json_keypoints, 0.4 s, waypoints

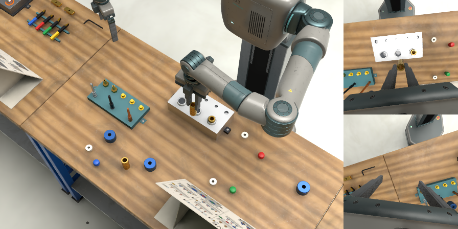R 402 -511 182, 0 0 -100, 42 91 0, 128. L 486 4 171, 1 0 -100, -5 100 0, 27. Base. Camera 1227 569 1701, -37 -34 -86, -62 78 -4
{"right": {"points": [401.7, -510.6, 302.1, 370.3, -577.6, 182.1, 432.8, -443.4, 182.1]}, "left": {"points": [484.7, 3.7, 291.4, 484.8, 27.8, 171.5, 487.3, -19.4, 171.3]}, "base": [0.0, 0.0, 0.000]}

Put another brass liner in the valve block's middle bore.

{"right": {"points": [401.9, -510.6, 301.9, 370.4, -577.6, 181.9, 432.9, -443.5, 181.8]}, "left": {"points": [452.6, -5.2, 268.3, 453.0, 13.8, 148.4, 451.8, -23.5, 148.3]}, "base": [0.1, -0.1, 0.000]}
